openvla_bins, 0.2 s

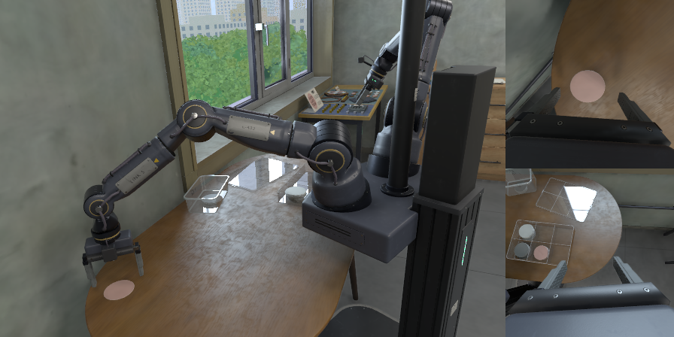R 462 -297 1575, -44 78 45, 26 -37 89, 88. L -362 288 973, 7 93 37, 95 -17 26, 110. Base. Camera 1398, -6 -93 -37

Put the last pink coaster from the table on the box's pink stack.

128 128 128 128 128 128 205 126 132 127 128 128 128 255 128 128 128
